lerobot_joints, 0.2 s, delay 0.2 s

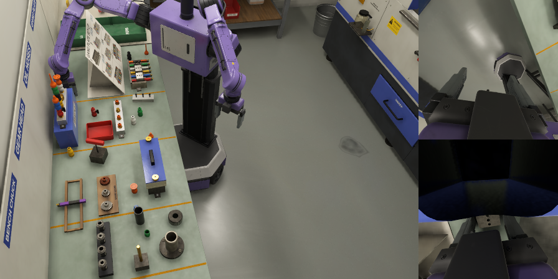R joints 129 54 16 91 -47 -60 -23, 497 -438 12, 0 0 -100, 80 -60 0, 62. L joints 161 -14 -42 116 46 -72 -32, 380 431 246, 0 0 -100, 0 -100 0, 94. Torso joints 773. Base. Camera 1347 850 1351, -57 -30 -76, -52 85 6
{"right_j1.pos": 128.7, "right_j2.pos": 53.7, "right_j3.pos": 16.0, "right_j4.pos": 91.5, "right_j5.pos": -47.3, "right_j6.pos": -60.3, "right_j7.pos": -22.8, "right_grip.pos": 66, "left_j1.pos": 161.2, "left_j2.pos": -13.6, "left_j3.pos": -42.4, "left_j4.pos": 116.2, "left_j5.pos": 45.8, "left_j6.pos": -71.8, "left_j7.pos": -32.4, "left_grip.pos": 100, "t1.pos": 773.5, "forward.pos": 0.0, "left.pos": 0.0, "turn_left.pos": 0.0}

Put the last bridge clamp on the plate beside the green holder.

{"right_j1.pos": 128.5, "right_j2.pos": 53.6, "right_j3.pos": 16.1, "right_j4.pos": 91.3, "right_j5.pos": -47.1, "right_j6.pos": -60.3, "right_j7.pos": -23.0, "right_grip.pos": 24, "left_j1.pos": 161.2, "left_j2.pos": -13.7, "left_j3.pos": -42.4, "left_j4.pos": 116.2, "left_j5.pos": 45.8, "left_j6.pos": -71.8, "left_j7.pos": -32.4, "left_grip.pos": 100, "t1.pos": 773.5, "forward.pos": 0.0, "left.pos": 0.0, "turn_left.pos": 0.0}
